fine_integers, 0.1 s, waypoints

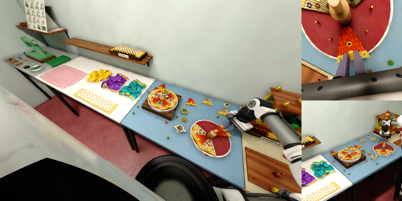R 710 -245 863, -12 13 -98, 72 69 0, 13. Base. Camera 240 37 1448, 59 31 -74, 47 -88 0
71016,-24525,86339,-11726,-27403,-1029,1273,0,0,0

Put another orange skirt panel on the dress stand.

70971,-24490,86034,-11650,-27419,-1008,0,-16,0,-1
